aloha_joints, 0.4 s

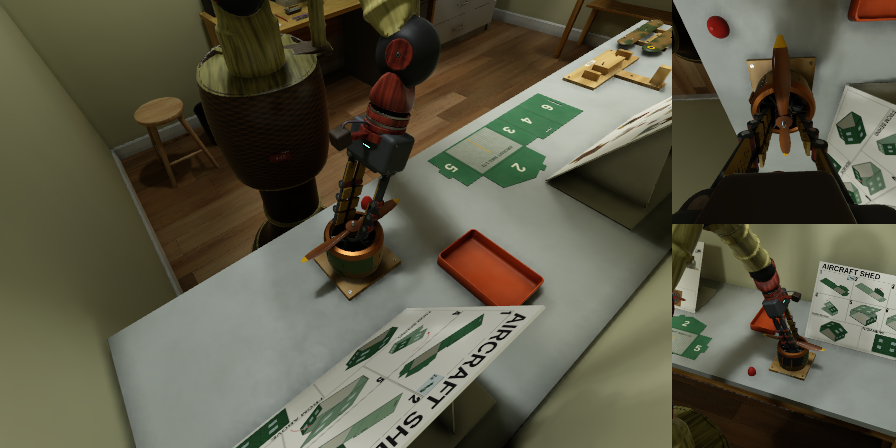R joints -20 23 26 94 -34 40 -65, 604 106 125, 14 -33 -93, 93 38 1, 41. Torso joints 291. Base. Camera 965 9 567, -63 11 -77, 26 96 -7
[-0.353, 0.401, 0.454, 1.647, -0.589, 0.701, -1.136, 0.31, 0.291, 0.000, 0.000, 0.000]

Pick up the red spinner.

[-0.337, 0.312, 0.438, 1.718, -0.505, 0.661, -1.242, 0.38, 0.291, 0.000, 0.000, 0.000]
